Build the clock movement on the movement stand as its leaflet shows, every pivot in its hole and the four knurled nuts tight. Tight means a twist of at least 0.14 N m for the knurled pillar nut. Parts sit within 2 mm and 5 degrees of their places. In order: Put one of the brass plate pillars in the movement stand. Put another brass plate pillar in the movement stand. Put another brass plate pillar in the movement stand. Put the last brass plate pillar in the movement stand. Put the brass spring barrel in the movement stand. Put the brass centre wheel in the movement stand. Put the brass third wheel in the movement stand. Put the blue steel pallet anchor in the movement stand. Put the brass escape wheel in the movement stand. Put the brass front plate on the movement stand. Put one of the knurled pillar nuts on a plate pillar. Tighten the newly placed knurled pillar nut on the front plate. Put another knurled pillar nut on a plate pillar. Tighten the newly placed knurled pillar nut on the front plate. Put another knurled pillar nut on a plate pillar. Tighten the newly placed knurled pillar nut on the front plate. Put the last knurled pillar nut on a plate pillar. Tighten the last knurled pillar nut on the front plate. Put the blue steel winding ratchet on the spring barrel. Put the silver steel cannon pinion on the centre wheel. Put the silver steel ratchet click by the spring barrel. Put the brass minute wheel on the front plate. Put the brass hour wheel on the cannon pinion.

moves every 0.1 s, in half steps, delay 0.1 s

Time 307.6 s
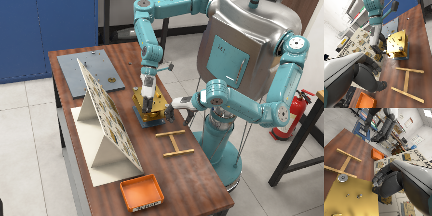C543 R513734491498600495479495402008t511535623i525558625m506559625e501680588 L543719462500600500593500462033t516477624i521429626m504429626e627701463

R502500499500556500500i497488495m499487493
R499500498500544500500t508520492i497489496m500489494e511500474
R500500500500528500500t509522491m500488494
R498500501500514500500t510524490m500487493
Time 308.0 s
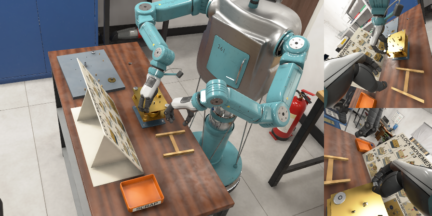C543 R514734491497600495445494417007t511536623i525556625m506559625e503681583 L543719462500600500593500462033t516477624i521429626m504429626e627701463

Rt511524490m499486493
Ri496489495
hold
Rt506512496i498495498m500492497
